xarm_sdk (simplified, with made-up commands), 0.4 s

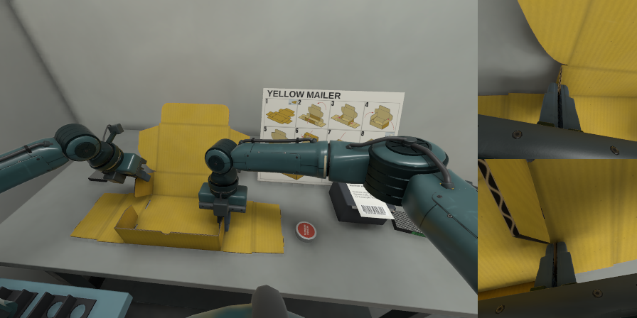R 400 85 17, -17 0 -98, 1 -100 0, 3. L 494 339 72, 44 -16 -88, -11 -99 12, 2. Base. Head 7 39. Camera 114 11 480, 77 9 -63, 12 -99 0
right.set_servo_cartesian([399.9, 85.0, 16.6, -179.7, 10.0, 0.6])
right.set_gripper_position(20)
left.set_servo_cartesian([494.0, 338.6, 72.5, 172.0, -27.2, -3.0])
left.set_gripper_position(18)
base.move(0.0, 0.0, 0.0)
head.move(7.0, 39.0)

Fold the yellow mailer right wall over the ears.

right.set_servo_cartesian([412.7, 87.0, 13.6, -179.7, 9.5, 1.6])
right.set_gripper_position(34)
left.set_servo_cartesian([483.8, 344.6, 71.4, 172.4, -41.8, -3.8])
left.set_gripper_position(30)
base.move(0.0, -0.3, 0.0)
